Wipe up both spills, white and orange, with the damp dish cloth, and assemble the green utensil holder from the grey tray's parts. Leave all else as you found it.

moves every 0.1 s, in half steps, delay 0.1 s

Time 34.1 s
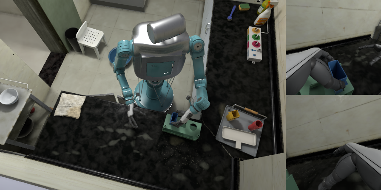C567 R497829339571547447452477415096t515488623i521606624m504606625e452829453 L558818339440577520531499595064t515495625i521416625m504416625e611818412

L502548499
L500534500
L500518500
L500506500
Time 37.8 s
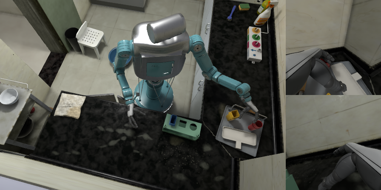C567 R497829339571547447452477415096t515488623i521606624m504606625e452829453 L692822339482570431404501527081t515501624i521405626m504405625e633817431

L600506499498464501500
L584504499500472500500
L563504499500482500500
L535502499500490500500
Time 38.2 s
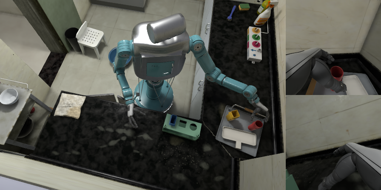C567 R497829339571547447452477415096t515488623i521606624m504606625e452829453 L710823338495569428400500507081t515501624i521405626m504405625e637811424

hold
hold
hold
hold
hold
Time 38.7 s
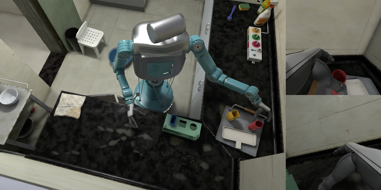C567 R497829339571547447452477415096t515488623i521606624m504606625e452829453 L712824338496569428400500505081t515501624i521405626m504405625e637810423

L498516489t500498500i500502500m500503500
L498532482t500495500i500504500m500505500
L497542480
L498542485t500499500i501500500m501500500
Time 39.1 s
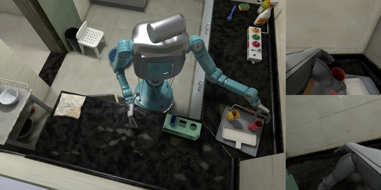C567 R497829339571547447452477415096t515488623i521606624m504606625e452829453 L711829336496569428400500505074t516497625i521408626m504409625e637810421

L500538488t500495500i500503500m500502500
L500532493502500499500t499499500i500501500m500501500
L500518496t500497500
Lt500501500
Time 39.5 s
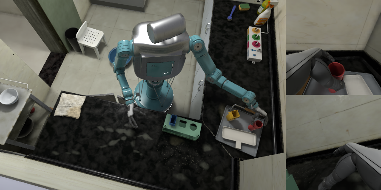C567 R497829339571547447452477415096t515488623i521606624m504606625e452829453 L711835334496570429400500505070t515495625i521410626m504410625e636810420

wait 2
Lt500496500i500504500m500505500
hold
Lm500505500
Lt500496500i500504500m500505500
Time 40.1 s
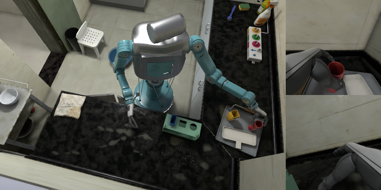C567 R497829339571547447452477415096t515488623i521606624m504606625e452829453 L711835334497570429400500505064t515492625i521413626m504414625e636810420

Lt500496500i500504500m500505500
Li500504500m500505500
Lt500496500i500504500m500505500
Lt500496500i500505500m500505500
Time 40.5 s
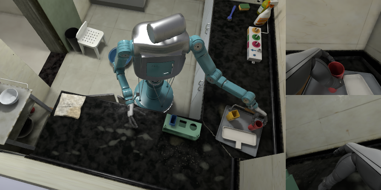C567 R497829339571547447452477415096t515488623i521606624m504606625e452829453 L711835334497570429400500505055t516489625i521417626m504420625e636810420

Lm500505500
Lt500496500i500505500m500505500
Lt500501500i500505500m500500499
Li500506500m500499500
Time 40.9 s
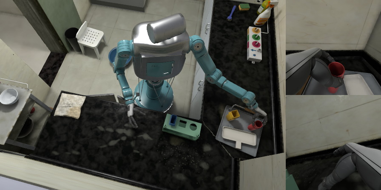C567 R497829339571547447452477415096t515488623i521606624m504606625e452829453 L711835334497570429400500505049t516487625i521422626m504424626e636810420

Lt500499500i500501500m500501500
Lt500492499i500502499m500504500
Lt500486499i500505499m500505499
Lt501485498i500508499m500505499
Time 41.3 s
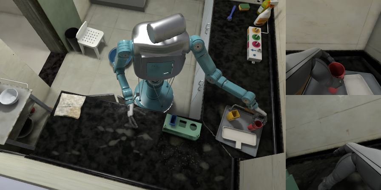C567 R497829339571547447452477415096t515488623i521606624m504606625e452829453 L711835334497570429400500505048t515487624i521424625m504424626e636810420

L498486501i500508499
L496460500t501486498i500509498m500507498
L476442499500504500500
L439438496500512500500
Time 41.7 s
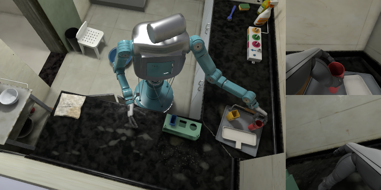C567 R498829339571547447452477415096t515488623i521606624m504606625e452829453 L711830334496570429400500505046t516486624i521424625m504424625e636810420

L408450496500520500500
L395460495498522501500
L391468495498522501500
L390470493500522500500
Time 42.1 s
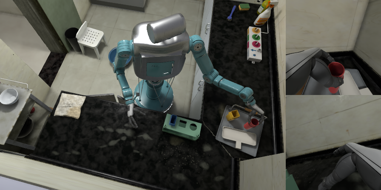C567 R497829339571547447452477415096t515488623i521606624m504606625e452829453 L692820333487570429402500518046t516486624i521425625m504425625e629817424

L390472493500524500500e476522515
L390472493501524502500e477518512
L387472493501524502500e475514506
L389472492500522500500e473512503
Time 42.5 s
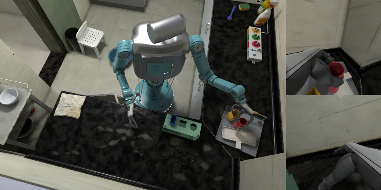C567 R498829339571547447452477415096t515488623i521606624m504606625e452829453 L665814332475570433406500535046t516486624i521425625m504425625e624821426

L390472493500522500500
L390472493498522501500
L390472493499522503500
L390470493501522502500
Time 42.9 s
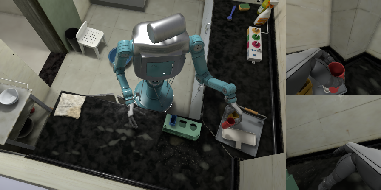C567 R498829339571547447452477415096t515488623i521606624m504606625e452829453 L645809331467570436412501547046t516486624i521425625m504425625e618823425

L391470492500522500500
L391470492500522500500
L390472493500524500500e482498478
L390472493500524500500e502492480
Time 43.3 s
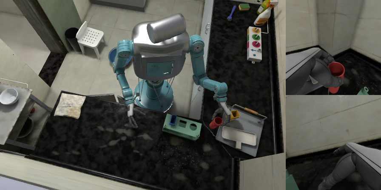C567 R497829339571547447452477415096t515488623i521606624m504606625e452829453 L622802330457570443420500560046t516486624i521425625m504425625e612823421

L390476493501522502500e499490479
L391480492501522502500e499488479
L410498495498518501500e502494492
L447526498500512500500e502508515
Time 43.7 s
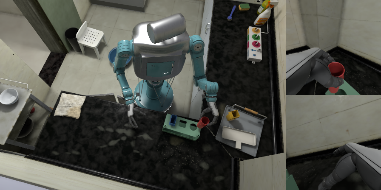C567 R497829339571547447452477415096t515488623i521606624m504606625e452829453 L598798329449570450430500572046t516486624i521425625m504425625e613821418

L478534499e499512522
L496520500
hold
hold
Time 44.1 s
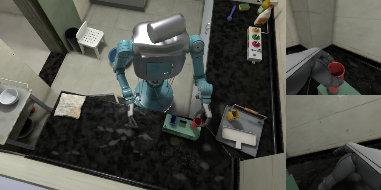C567 R497829339571547447452477415096t515488623i521606624m504606625e452829453 L594803329447570452433500574046t516486624i521425625m504425625e613822420

hold
L501514497502500499500
L500528496502500496500
L498538497
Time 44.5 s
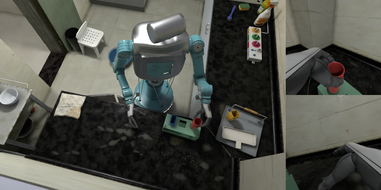C567 R497829339571547447452477415096t515488623i521606624m504606625e452829453 L594806328448571453433500574046t516486624i521425625m504425625e612823421

L500542500
L500556500
L500564500
L500566500
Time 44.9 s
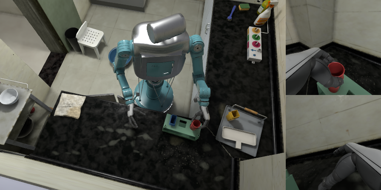C567 R497829339571547447452477415096t515488623i521606624m504606625e452829453 L594817328448571453433500574046t516486624i521425625m504425625e611826428

L500558500
L500548500
L500534500
L500518500
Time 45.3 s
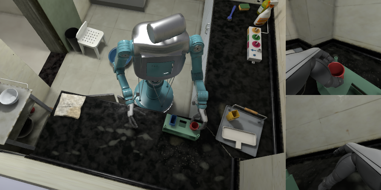C567 R497829339571547447452477415096t515488623i521606624m504606625e452829453 L594827328448571453433500574046t516486624i521425625m504425625e610828433

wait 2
L500500500
hold
Lt500493500i500504500m501503500
L500502500t499500500i500501500m500501500
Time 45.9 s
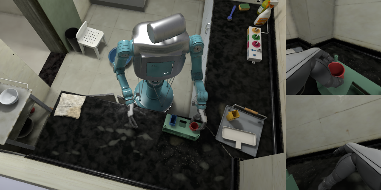C567 R497829339571547447452477415096t515488623i521606624m504606625e452829453 L594828328448571453433500574046t516486624i521425625m504425625e610828434

Lt500501500i500499500m500499500
Lt500501500i500498500m500498500
L500486500t500501500i500497500m500497500
L500458500t500502500i500497500m500497500
L520438506500504500500t500508500i500491500m500490500
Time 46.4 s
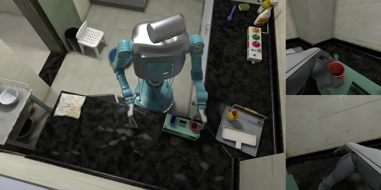C567 R497829339571547447452477415096t515488623i521606624m504606625e452829453 L594826328448571453433500574051t516488625i521422625m504422625e610828432

L557442516500510500500i500490500m500490500
L589462525500514500500t499505500
L606486530501518502500
L612504532499520503500
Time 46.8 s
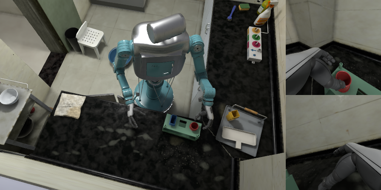C567 R498829339571547447452477415096t515488623i521606624m504606625e452829453 L606816332445571457439500579068t516495625i521412625m504412625e624823434

L614512532498520501500
L612514532498520501500
L612512532499520503500
L612512532501518502500
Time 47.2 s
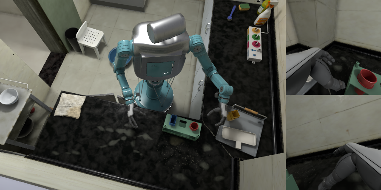C567 R497829339571547447452477415096t515488623i521606624m504606625e452829453 L630818339438570465451500587068t515495625i521412625m504412625e638816442

L612512532500518500500
L609512531498520501500
L611512530498520501500
L611514530500520500500
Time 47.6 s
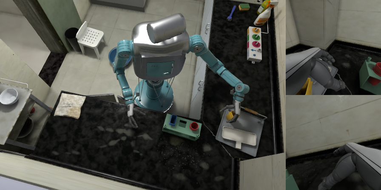C567 R497829339571547447452477415096t515488623i521606624m504606625e452829453 L653821346433569474464500593068t515495625i521412625m504412625e647808442

L611512530500520500500
L598512528500516500500
L579510524500510500500
L550508516502506499500
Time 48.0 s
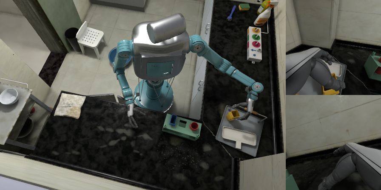C567 R498829339571547447452477415096t515488623i521606624m504606625e452829453 L674823352429569482476500597068t515495625i521412625m504412625e654796433

L521504508
hold
L500502500
hold
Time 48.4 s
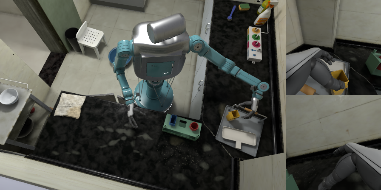C567 R497829339571547447452477415096t515488623i521606624m504606625e452829453 L679823354429569484478500597068t515495625i521412625m504412625e655794432

hold
L490516499
L482532497
L479544497
L485542495499500498500
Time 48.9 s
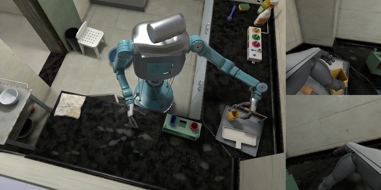C567 R497829339571547447452477415096t515488623i521606624m504606625e452829453 L676828353430569484478500597068t515495625i521412625m504412625e654797432

L489540497
L492534498
L496520500
hold
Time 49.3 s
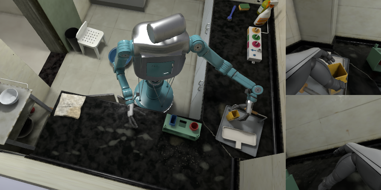C567 R497829339571547447452477415096t515488623i521606624m504606625e452829453 L674835353430570484478500597068t515495625i521412625m504412625e652799432

L500500500
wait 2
Lt500496500i500506500m500505500
hold
Lt500496500i500506500m500505500
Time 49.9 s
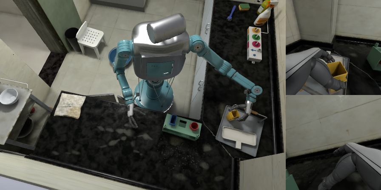C567 R497829339571547447452477415096t515488623i521606624m504606625e452829453 L674836353430570484478500597062t515493625i521416625m504415625e652800432

Lt500496500i500505500m500505500
Lt500496500i500505500m500505500
Lt500496500i500505500m500505500
Lt500496500i500505500m500505500
